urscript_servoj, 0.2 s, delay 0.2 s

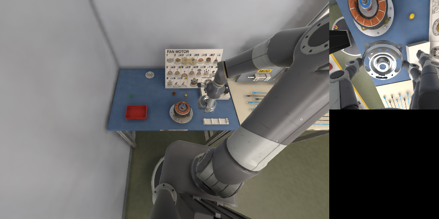R joints 28 26 30 124 -33 40 13, 494 -13 164, 0 0 -100, 100 -9 0, 107, tips 0 -70 176, 30 95 176, 0 60 178, -30 95 176. Torso joints 874. Base. Camera 3 170 874, 46 10 -88, 21 -98 0
servoj([0.4959, 0.4548, 0.5252, 2.1695, -0.5733, 0.7030, 0.2215])
rq_move(76)
set_thumb([0.000, -0.070, 0.176])
set_index([0.030, 0.095, 0.176])
set_middle([0.000, 0.060, 0.178])
set_ring([-0.030, 0.095, 0.176])
set_torso([0.874])
set_base([0.000, 0.000, 0.0000])

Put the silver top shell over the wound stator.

servoj([0.5497, 0.4205, 0.6141, 2.1938, -0.5965, 0.7403, -0.0491])
rq_move(101)
set_thumb([0.000, -0.044, 0.177])
set_middle([0.000, 0.024, 0.173])
set_ring([-0.030, 0.096, 0.176])
